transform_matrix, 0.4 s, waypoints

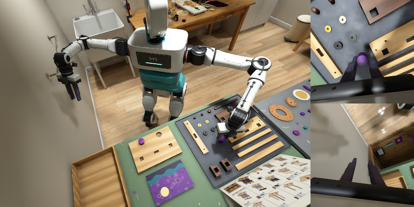R 396 -471 201, 34 0 -94, 0 100 0, 40. L 369 469 42, 0 0 -100, -35 94 0, 35. Base. Camera 794 247 906, -54 -23 -81, -28 96 -8
right matrix: -0.940 0.001 0.341 0.396 0.001 1.000 0.001 -0.471 -0.341 0.001 -0.940 0.201; gripper: 0.040
left matrix: -0.938 -0.345 -0.004 0.369 -0.345 0.938 -0.001 0.469 0.004 0.000 -1.000 0.042; gripper: 0.035
base: 0.000 0.000 0.000

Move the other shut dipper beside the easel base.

right matrix: -0.939 0.002 0.345 0.396 0.003 1.000 0.001 -0.471 -0.345 0.002 -0.939 0.201
left matrix: -0.938 -0.345 -0.003 0.369 -0.345 0.938 -0.001 0.466 0.004 0.000 -1.000 0.063; gripper: 0.030
